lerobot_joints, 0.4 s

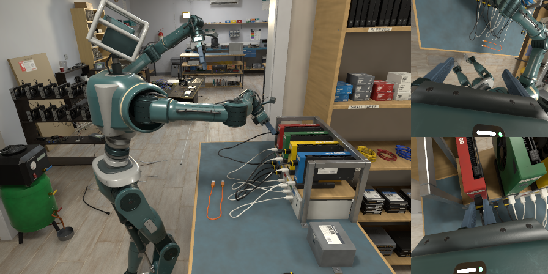R joints 86 41 -90 84 50 -80 83, 631 -299 1035, 50 -35 -79, -58 -82 0, 17. L joints 115 19 -75 70 -55 99 -153, 451 11 1330, -9 -43 -90, -59 -71 40, 110. Torso joints 461. Base. Camera -287 -1110 1514, 51 77 -39, 83 -56 -3
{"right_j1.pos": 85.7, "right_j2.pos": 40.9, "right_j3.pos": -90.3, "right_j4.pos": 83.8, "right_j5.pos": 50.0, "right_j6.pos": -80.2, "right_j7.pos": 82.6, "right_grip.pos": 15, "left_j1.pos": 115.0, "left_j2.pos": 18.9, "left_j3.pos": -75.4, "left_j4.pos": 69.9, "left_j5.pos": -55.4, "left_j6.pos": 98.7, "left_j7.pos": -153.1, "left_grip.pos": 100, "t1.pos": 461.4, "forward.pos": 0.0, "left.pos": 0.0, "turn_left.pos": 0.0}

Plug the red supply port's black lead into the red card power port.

{"right_j1.pos": 85.5, "right_j2.pos": 40.2, "right_j3.pos": -90.3, "right_j4.pos": 80.9, "right_j5.pos": 49.4, "right_j6.pos": -78.3, "right_j7.pos": 81.2, "right_grip.pos": 0, "left_j1.pos": 115.0, "left_j2.pos": 18.5, "left_j3.pos": -75.5, "left_j4.pos": 69.0, "left_j5.pos": -55.5, "left_j6.pos": 98.9, "left_j7.pos": -153.5, "left_grip.pos": 100, "t1.pos": 461.5, "forward.pos": 0.2, "left.pos": -0.1, "turn_left.pos": 0.0}
